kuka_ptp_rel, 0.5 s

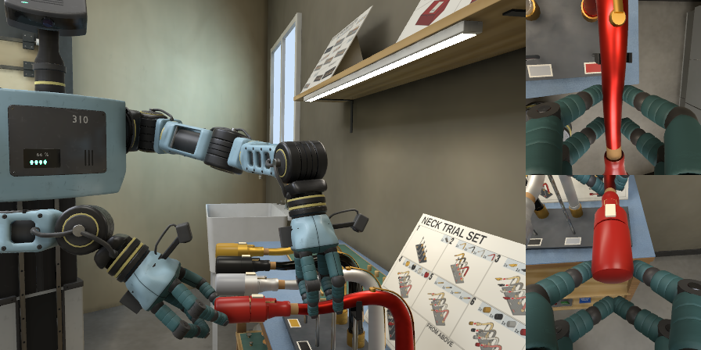R joints 56 26 -72 88 51 -39 101, 588 43 174, 50 60 -62, 77 -64 -1, 29, tips 18 -23 129, 19 22 130, -19 5 124, -19 -5 124. L joints 78 15 -73 40 -111 74 -16, 690 172 191, 27 -5 -96, 73 -64 24, 11, tips 19 13 130, 19 -15 131, -19 -13 131, -19 13 130. Torso joints 826. Base. Camera 1031 -305 427, -70 71 -7, 71 70 1

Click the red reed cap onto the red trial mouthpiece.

R: PTP_REL {A1 0.36, A2 -1.48, A3 -0.03, A4 -1.84, A5 0.26, A6 0.10, A7 -0.54}
R: GRIP(13.4)
L: PTP_REL {A1 -0.19, A2 0.26, A3 -0.08, A4 0.83, A5 -0.10, A6 0.04, A7 0.57}
L: GRIP(0.0)
